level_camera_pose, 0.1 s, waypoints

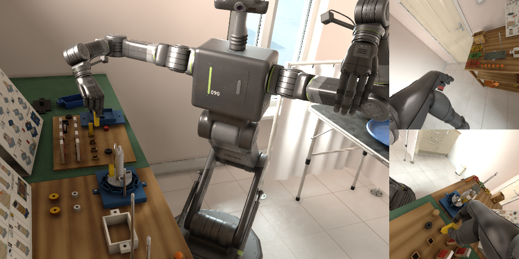R -311 635 1258, 0 100 0, 65 0 -76, 0, tips 15 37 124, 16 59 125, 7 45 63, -10 43 56, -22 41 51. L 388 338 842, 0 100 0, 40 0 91, 96, tips 15 12 123, 21 -106 124, 4 -106 125, -13 -107 122, -28 -104 102. Base. Camera 816, 4 47 88, 100 -8 0
R422659565500600500565500424000t500500500i500500500m500500500r500500500l500500500 L597584460500600500540500591096t500500500i500500500m500500500r500500500l500500500 B500500500

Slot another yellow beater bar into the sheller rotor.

R437649540500600500596500472000t501512496i502488496r500499500 B500500501
